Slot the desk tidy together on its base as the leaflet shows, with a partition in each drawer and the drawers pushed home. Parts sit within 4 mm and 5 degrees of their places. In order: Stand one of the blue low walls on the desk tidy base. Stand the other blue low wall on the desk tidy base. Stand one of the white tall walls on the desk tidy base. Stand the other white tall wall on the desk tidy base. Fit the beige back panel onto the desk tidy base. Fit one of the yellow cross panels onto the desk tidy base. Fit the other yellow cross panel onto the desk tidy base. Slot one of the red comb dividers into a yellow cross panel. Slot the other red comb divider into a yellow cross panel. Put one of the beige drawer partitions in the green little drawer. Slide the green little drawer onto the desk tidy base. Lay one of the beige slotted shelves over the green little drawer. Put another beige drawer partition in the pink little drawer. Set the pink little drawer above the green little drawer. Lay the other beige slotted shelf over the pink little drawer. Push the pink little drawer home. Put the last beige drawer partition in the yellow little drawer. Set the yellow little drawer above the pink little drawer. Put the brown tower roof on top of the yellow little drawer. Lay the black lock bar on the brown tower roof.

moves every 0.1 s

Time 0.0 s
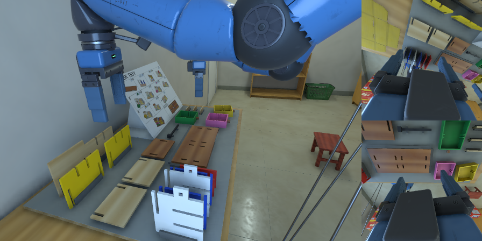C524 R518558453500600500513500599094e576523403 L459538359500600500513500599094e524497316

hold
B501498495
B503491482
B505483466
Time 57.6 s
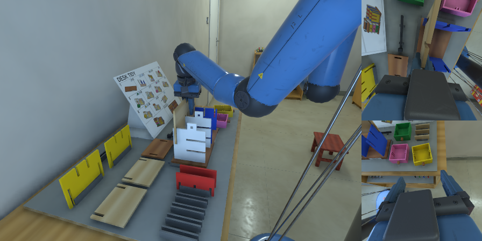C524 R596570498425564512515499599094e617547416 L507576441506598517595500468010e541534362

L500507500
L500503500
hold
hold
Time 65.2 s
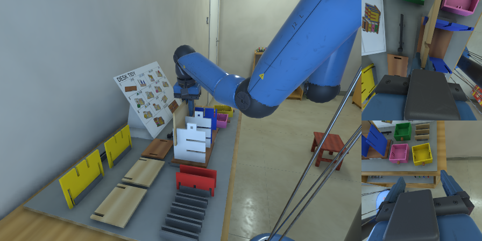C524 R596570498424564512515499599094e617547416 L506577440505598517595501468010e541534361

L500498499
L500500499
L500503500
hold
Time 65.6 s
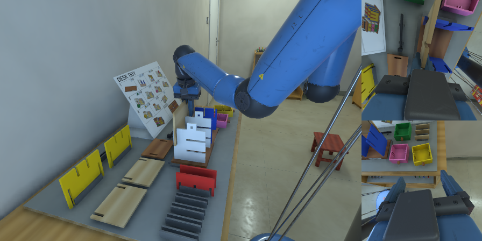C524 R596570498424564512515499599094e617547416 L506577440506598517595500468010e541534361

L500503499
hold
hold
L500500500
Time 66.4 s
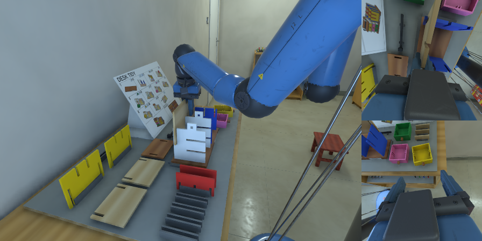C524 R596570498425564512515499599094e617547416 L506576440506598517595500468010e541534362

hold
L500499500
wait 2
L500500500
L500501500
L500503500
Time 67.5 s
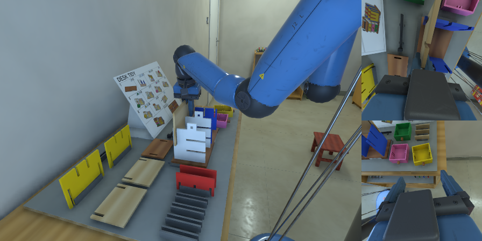C524 R596570498424564512515499599094e617547416 L506577440505598517595501468010e541534361

hold
L500500500
L500498500
L500500500
L500503500
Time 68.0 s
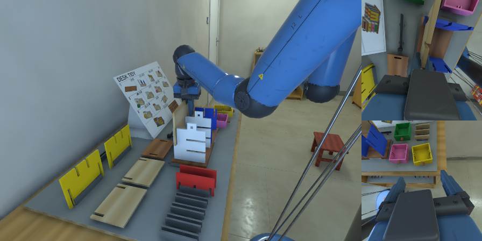C524 R596571498425564512515499599094e617547416 L506577440506598517595500468010e541534361

L500503499
hold
hold
hold
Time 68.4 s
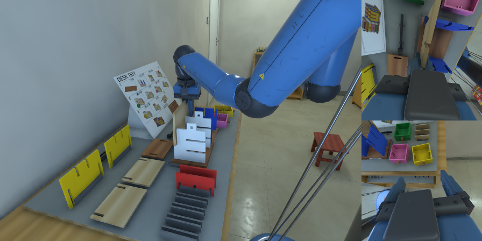C524 R596570498424564512515499599094e617547416 L506577440505598517595501468010e541534361

L500500499
L500497499
L500496500
hold
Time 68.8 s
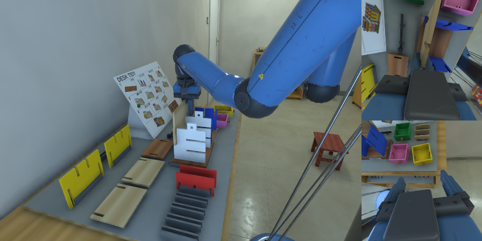C524 R596570498425564512515499599094e617547416 L506576440506598517595500468010e541534362

L501498500
hold
hold
hold
L500500500
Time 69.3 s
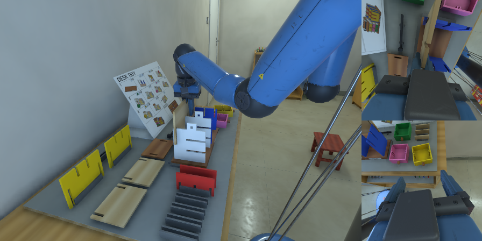C524 R596570498425564512515499599094e617547416 L506576440505598517595500468010e541534362

L500501500
L500504500
L500505500
L500503499
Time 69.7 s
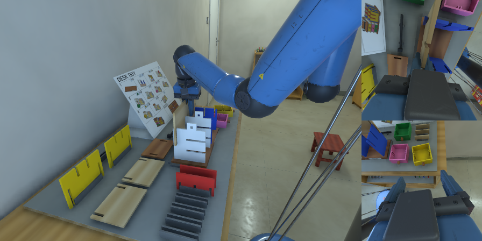C524 R596570498424564512515499599094e617547416 L506577440505598517595500468010e541534362

L500503499
hold
hold
L500500499
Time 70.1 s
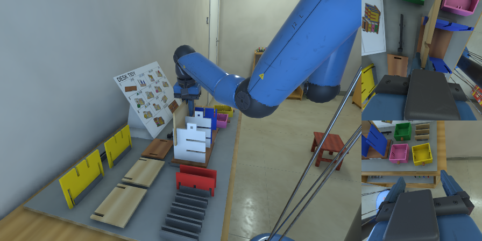C524 R596570498424564512515499599094e617547416 L506577440505598517595501468010e541534362

L500498499
L500500500
L501503500
L501503499
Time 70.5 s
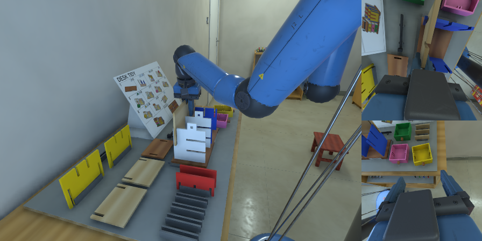C524 R596570498424564512515499599094e617547416 L506577440505598517595501468010e541534362

hold
hold
L500500500
L500497500
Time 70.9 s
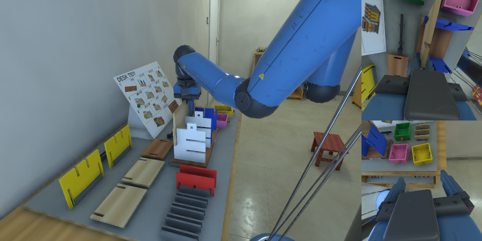C524 R596571498425564512515499599094e617547416 L506577440505598517595500468010e541534361

L500496499
hold
L501498500
hold
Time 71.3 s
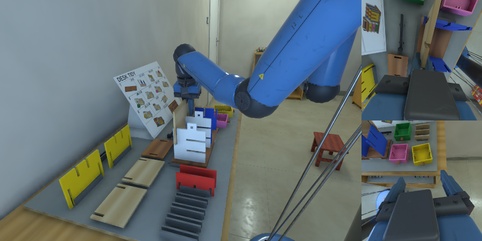C524 R596570498424564512515499599094e617547416 L507576440505598517595500468010e541534361

L500499500
hold
hold
L500500501
L500501502
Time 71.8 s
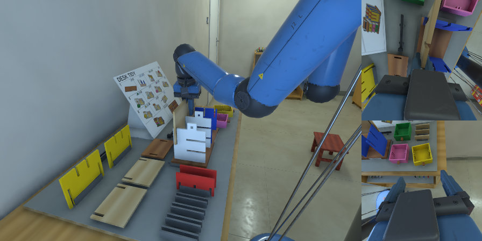C524 R596570498425564512515499599094e617547416 L507576441505598517595500468010e541534362

L500503501
L500505500
L500504500
hold
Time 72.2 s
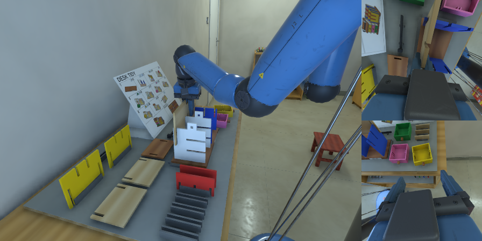C524 R596570498424564512515499599094e617547416 L507577441505598517595501468010e541534362

hold
hold
L500500499
L500498499
L500500500
